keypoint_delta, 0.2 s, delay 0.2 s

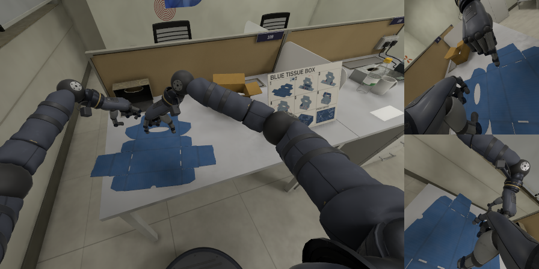R -163 453 429, 0 100 0, -100 0 -2, 59, tips 15 -4 124, 15 97 125, 6 44 74, -10 40 66, -21 39 59. L -308 475 501, 7 100 5, -86 9 -51, 28, tips 16 -17 107, 16 -77 108, 6 -44 74, -10 -40 66, -21 -39 59. Base. Head -12 48. Camera 606, 0 74 67, 100 0 0

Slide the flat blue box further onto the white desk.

R497501502496501499505501499t499500500i500500500m500500500l500500500 L497502502497500497505499502t500500500i500500500m500500500r500500500l500500500 B501500502 E499500
